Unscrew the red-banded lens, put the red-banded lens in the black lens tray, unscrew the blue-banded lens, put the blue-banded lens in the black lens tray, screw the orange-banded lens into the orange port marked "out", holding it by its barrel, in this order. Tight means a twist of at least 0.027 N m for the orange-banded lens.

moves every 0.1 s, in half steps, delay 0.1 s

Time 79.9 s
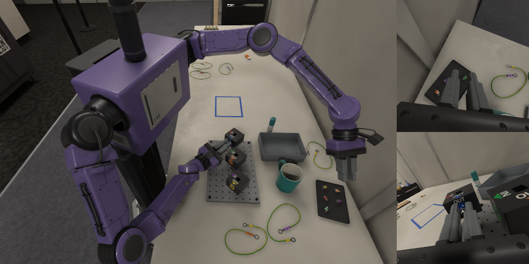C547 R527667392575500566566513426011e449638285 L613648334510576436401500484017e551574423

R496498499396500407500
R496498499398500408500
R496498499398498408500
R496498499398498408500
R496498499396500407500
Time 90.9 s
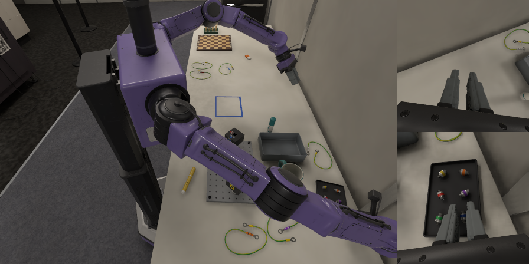C547 R620684326512576563598500482017e540604302 L617648469551576461439500421017e511574491

R498452508496498499500
R495436528484484492500
R492430548469464484500
R492438562458444477500e501442496
R495452561453432476500e515456514
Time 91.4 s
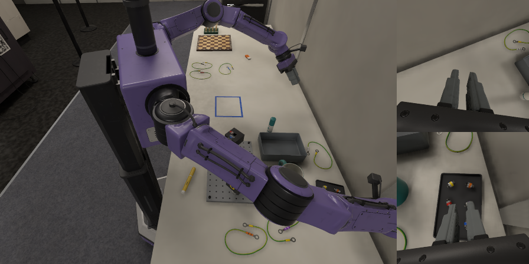C547 R619673331509583556600493495017e537595297 L616648469551576461439500421017e511574491

R499470551450424477500
R503482544450420479500
R507492537449418483500
R512500532448422487500
R522520528452432492500
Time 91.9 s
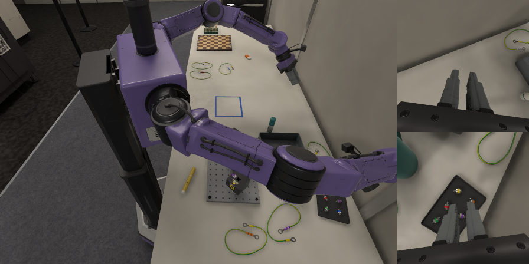C547 R620667342501597523582486555017e543587304 L617648469551576461439500421017e511573491

R529538524458448495500
R525546515472468497500
R517540506486486498500e517528537
R506524500
hold
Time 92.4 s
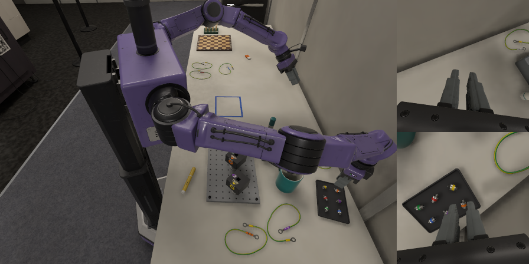C547 R624675346500600500562500579017e550588319 L617648469551576461439500421017e511573491

hold
hold
hold
R500520500500496500500
R498538500500494500500
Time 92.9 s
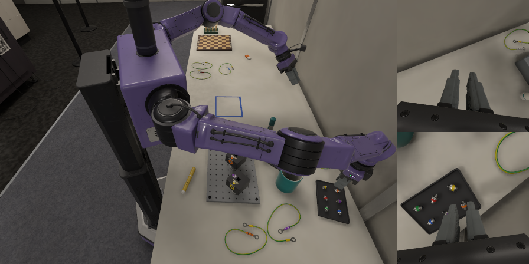C547 R624675345500600500562500579017e550590320 L617648469551576461439500421017e511574491

R498550500500492500500
R500548500
R500540500500496500500
R500530500
R500518500
